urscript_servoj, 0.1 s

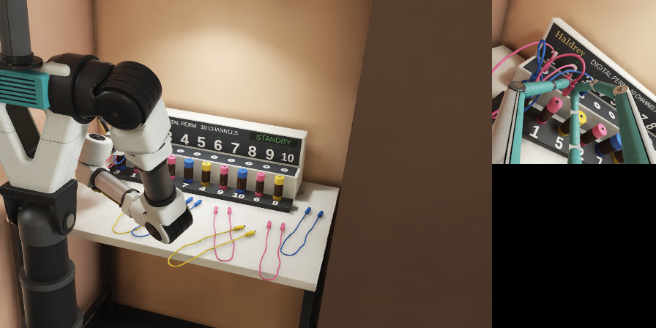R joints 21 8 -63 92 -51 -66 163, 643 65 154, 97 -1 -24, 1 -99 10, 5, tips 0 -16 198, 3 5 196, -4 4 198. Torso joints 494. Base. Camera -886 -646 864, 88 19 -43, 25 -97 8
servoj([0.3654, 0.1464, -1.1074, 1.5991, -0.8848, -1.1446, 2.8515])
rq_move(247)
set_thumb([0.000, -0.016, 0.198])
set_index([0.003, 0.005, 0.196])
set_middle([-0.004, 0.004, 0.198])
set_torso([0.494])
set_base([0.000, 0.000, 0.0000])

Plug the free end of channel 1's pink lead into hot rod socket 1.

servoj([0.3455, 0.1366, -1.0881, 1.5631, -0.9227, -1.1070, 2.8786])
rq_move(236)
set_thumb([0.000, 0.003, 0.191])
set_index([-0.014, -0.008, 0.187])
set_middle([0.017, -0.010, 0.186])
set_base([0.000, 0.000, 0.0001])
